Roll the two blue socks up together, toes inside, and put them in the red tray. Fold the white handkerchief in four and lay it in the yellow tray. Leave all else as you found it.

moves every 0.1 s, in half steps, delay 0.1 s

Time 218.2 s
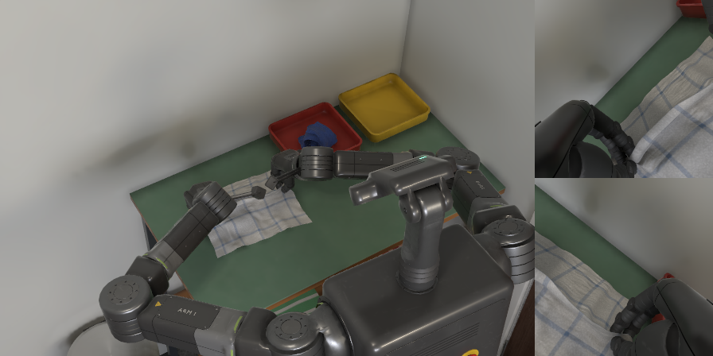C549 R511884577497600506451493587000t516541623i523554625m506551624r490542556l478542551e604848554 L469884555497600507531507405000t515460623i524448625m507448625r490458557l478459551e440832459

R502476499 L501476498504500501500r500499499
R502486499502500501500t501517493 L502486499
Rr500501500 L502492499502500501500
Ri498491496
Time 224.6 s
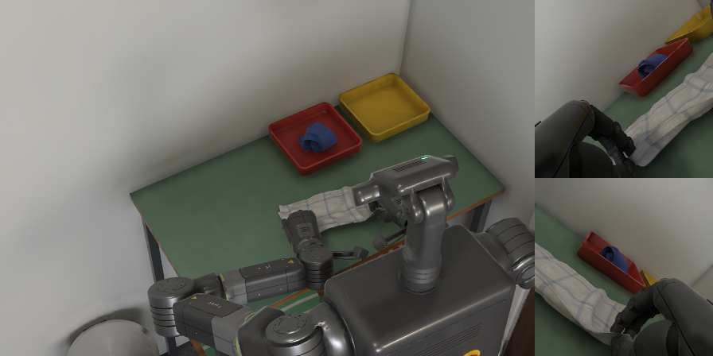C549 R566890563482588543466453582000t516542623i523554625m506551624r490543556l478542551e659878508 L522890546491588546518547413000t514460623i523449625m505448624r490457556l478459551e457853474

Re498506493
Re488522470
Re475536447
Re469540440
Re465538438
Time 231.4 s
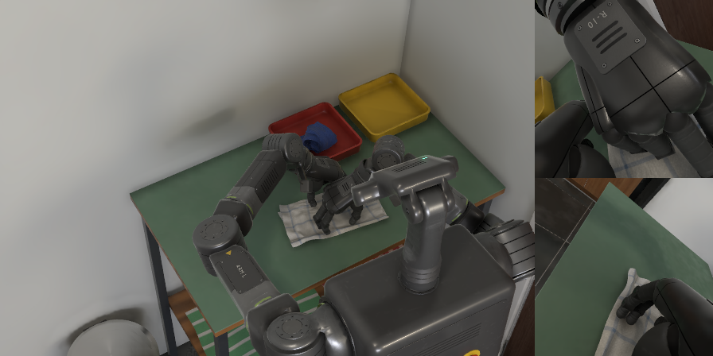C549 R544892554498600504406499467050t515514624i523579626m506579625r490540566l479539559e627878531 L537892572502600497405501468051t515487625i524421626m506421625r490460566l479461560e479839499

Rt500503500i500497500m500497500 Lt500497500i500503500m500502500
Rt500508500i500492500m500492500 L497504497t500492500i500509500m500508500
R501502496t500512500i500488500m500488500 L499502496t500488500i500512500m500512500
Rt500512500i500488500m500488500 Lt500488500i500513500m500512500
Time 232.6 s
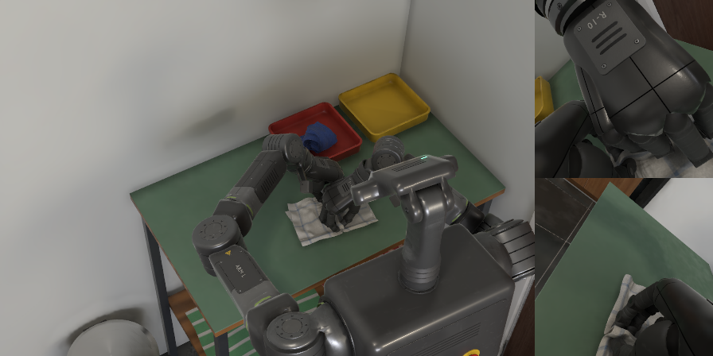C549 R544892553498600503406499467000t516540621i523555624m506555623r490540564l478540557e627878531 L537892572502600497405501468000t516458621i523444624m506446622r490460564l479461558e479839499

Rt501505499i500497499m500498500r500500497l501501498 Lt500496499i499503499m500501500r500500497l501499497
Rt500502500i500498500l501500498 Lt500499500i499503500m500500501
R500500500t500501500m500499500r500500497l500500498 L498500499t499501501i500501500m500499501r500500497l500500498
Rt500499500i500499500l500500498 Lt499502501l500500498
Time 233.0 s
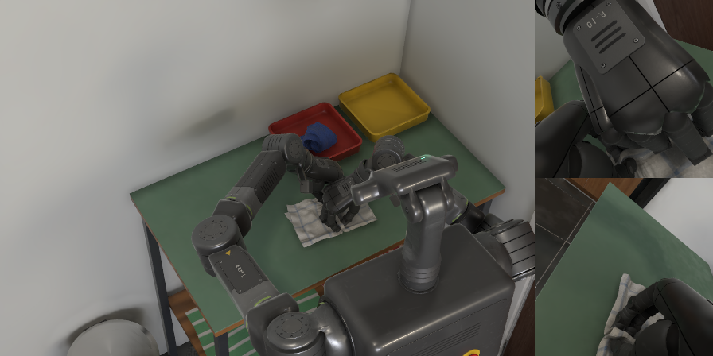C549 R544892553498600503406499467000t516540623i523554624m506554624r490540561l479540555e627878531 L537892572502600497405501468000t516459622i523445624m506446623r491460561l479460555e479839499

R500500500t500499501m500500501r500501498 L498500499t500502501m500499501r499499498
Rt500498501i500500501r500502500l500501500 Lt500503501i500500501l500499500
Ri500501501m501501501r500501501l500500501 Lt500503501i500499501r499499501
Rm501500500r500500502l500500502 Lt499503501m501499501r500499502l500500502
Ri501501500r500499503l500499503 Lr500500503l500501503
Lt500502501r500500503
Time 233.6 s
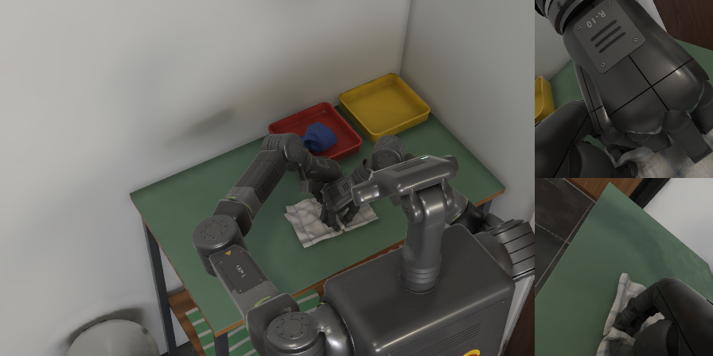C549 R544892554498600503406499467002t515538624i523554625m506555625r490541560l479540554e627878531 L537892572502600497405501468002t516462623i523445625m506445624r490459560l479459554e479839499

Rt500501500i501500500m500499500r500500502 Lt500500501i500501500m500501500l500501502
R501500496t500508498i499497499m499496499 L499500496t501493498i500504499m499503499l501500500
Rt501515495i498493498m499492497r499501498l501501498 Lt501486495i499508498m499507497r500499498l501499498
Rt502518493i498491497m499491496 Lt502482493i498509497m499509496r500500497
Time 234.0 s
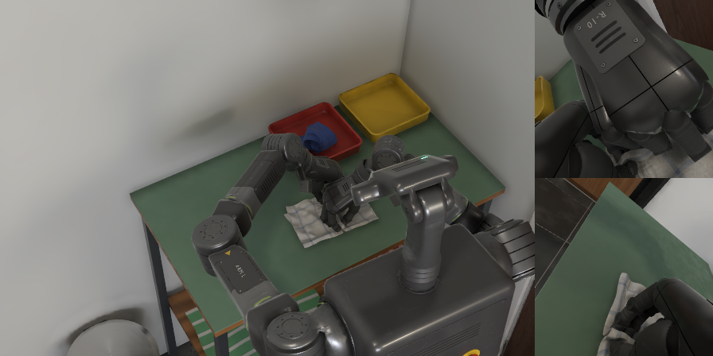C549 R544892553498600503406499467000t515539623i523553625m506554625r490541563l478539557e627878531 L537892572502600497405501468000t516460623i523446625m506446624r490459563l479461557e479839499

Rt502518493r500500497l501501498 L501500496r500500497l500500498
Rt502519492i498491496m499491495r500501497l500500498 Li498509496r500500497l500500498
Rl500500498 Ll500499498
R501494496i498491496r500501497l500500498 L499494498m500508496r500499497l500499498
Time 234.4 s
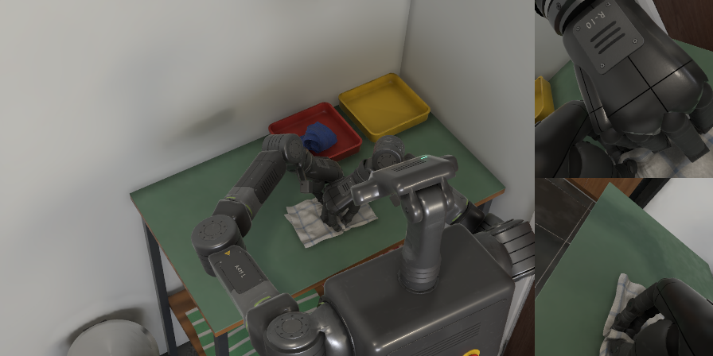C549 R544892553498600503406499467000t515539624i523552625m506553624r490542559l479541554e627878531 L537892572502600497405501467000t516460623i523447625m505448624r490459559l479460554e479839499

R499484498501500498500m500491496l500501498e489500503 L499484498501500498500t502482493l500499498
R498470499501500496500r500501498 L498470499501500496500
R497460497501500496500l500501499 L498460499501500496500i498510496r500499499
R499456498502500494500 L496456499504500495500
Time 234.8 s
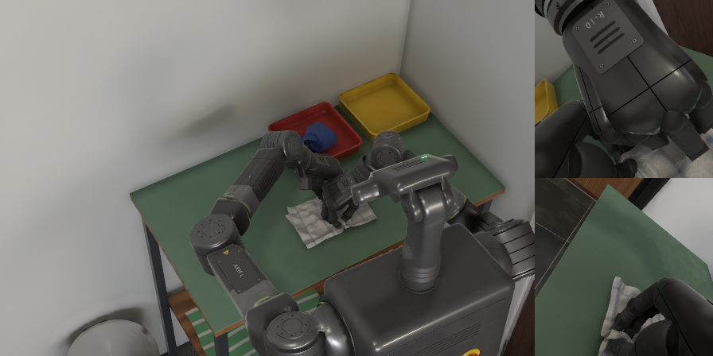C549 R544888554500600504406501467000t515540623i523552625m506553625r490543557l478541551e625878532 L537888572503600498405502468000t516459623i523446625m506448624r490458557l478459551e478838499

R499460498502500494500 L497460497
R499470498 L499470498501500496500
R499480498501500498500 L500478500
R499488498
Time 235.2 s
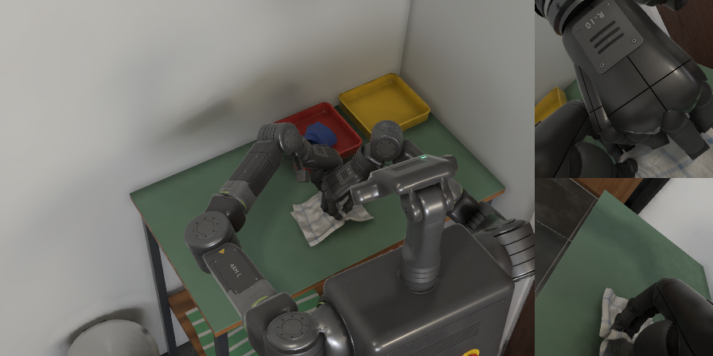C549 R544881554503600505406504467000t515540623i523552625m506553625r490543556l478542551e622874537 L537881572506600499406506468000t516459623i524446625m506448624r490457556l478459551e476836499

R499494498
hold
hold
R499486498501500496500 L499486498501500496500
R499472498504500493500e495474526 L499470498502500492500
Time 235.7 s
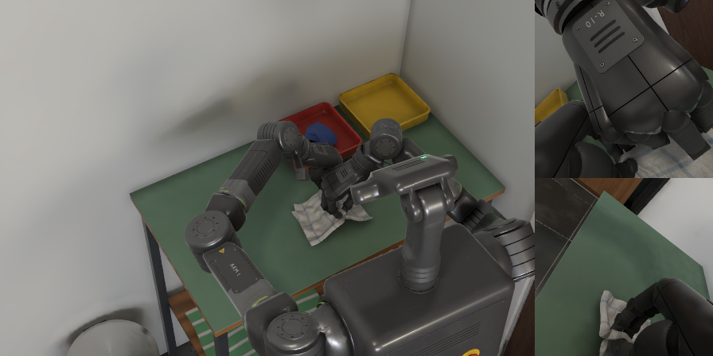C549 R544880554503600505406504467000t515540623i523552625m506553625r490543556l478542551e622873537 L537880572506600499406506468000t516459623i524446625m506448624r490457556l478459551e476835499

R497452497506500487500e495446546 L497450497506500487500e481488493
R495436496507500481500e488426559 L495436496507500481500e476488489
R489434495508500477500e471420558 L485436494508500477500
R480446490507502475500e458426547 L478448490509500475500
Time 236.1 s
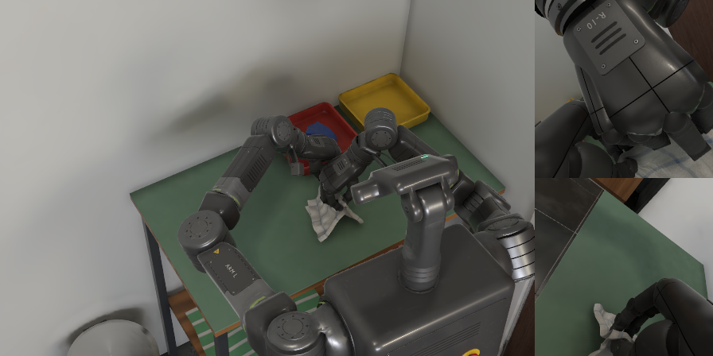C549 R543870554512599509407514467000t515540623i523552625m506553625r490543556l478542551e620863546 L537871572516599502407516468000t516459623i524446625m506448624r490457556l478459551e472833497

R463474484506500477500e447438533 L463474484509500475500
R450500480508500477500e444448524 L450502480506500477500
R444526478507500481500e448460515 L444530478505500481500
R446540479506500487500e458466509 L445542481504500485500
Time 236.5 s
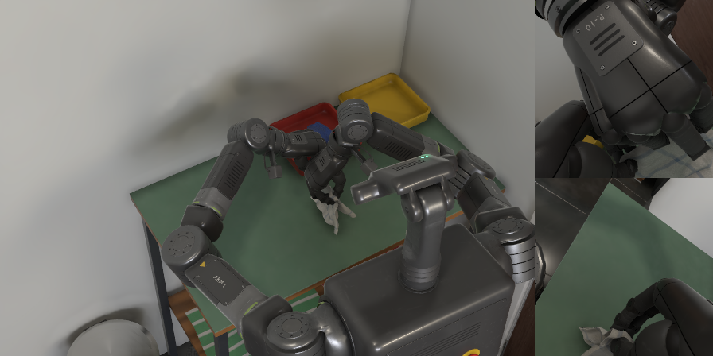C549 R537865551530594514411533469000t515540623i523552625m506553625r490543556l478542551e609849554 L530865570533594508411534469000t516459623i524446625m506448624r490457556l478459551e465838490

R448550479503500490500e462478504 L448548479503500488500
R450552480502500494500e458498495 L451550480502500492500
R450552480501500496500 L449552482501500496500
R450548480502500499500 L451548482501500496500
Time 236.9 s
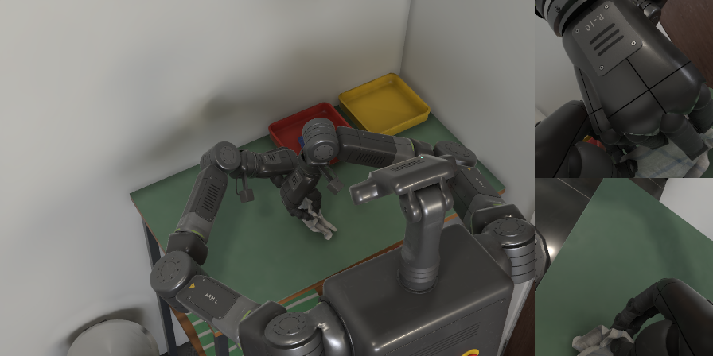C549 R525875548538591516414541470000t515540623i523552625m506553625r490543556l478542551e600845555 L519875566541590511414542470000t516459623i524446625m506448624r490457556l478459551e460847482

R451544480 L451546480
R451540480500500500500 L451540480
R453532481501500498500 L453530483501502498500
R457524482 L457522484
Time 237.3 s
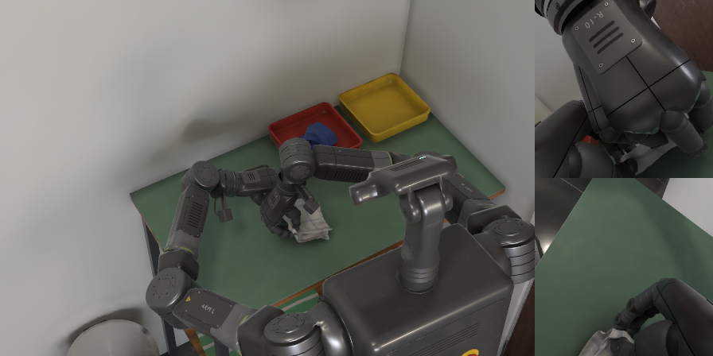C549 R514885544540590517415543471000t515540623i523552625m506553625r490543556l478542551e590848551 L508885562543590512415544470000t516459623i524446625m506448624r490457556l478459551e458852476

R461516485 L461516485
R464510486502500501500 L464510486502500501500
R474506489 L474508489
R484504491500500500500 L485504494501500498500
